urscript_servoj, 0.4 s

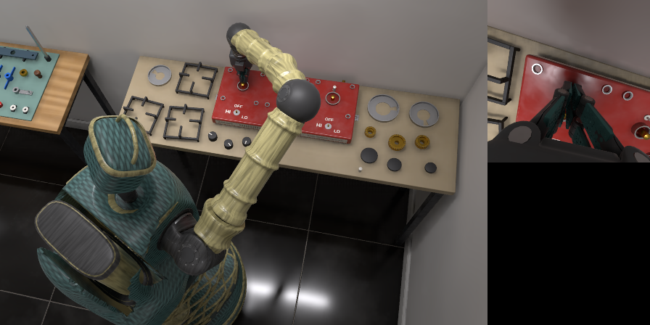R joints 127 6 53 96 -52 -61 40, 694 133 899, 0 0 -100, 46 -89 0, 3. Torso joints 507. Base. Camera -60 -636 2482, 27 31 -91, 63 -77 -8
servoj([2.2085, 0.1130, 0.9266, 1.6833, -0.9054, -1.0566, 0.6950])
rq_move(247)
set_torso([0.507])
set_base([0.000, 0.000, 0.0000])

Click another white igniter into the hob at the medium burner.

servoj([2.2073, 0.1127, 0.9257, 1.6826, -0.9046, -1.0555, 0.6933])
rq_move(255)
set_base([0.000, 0.000, -0.0005])
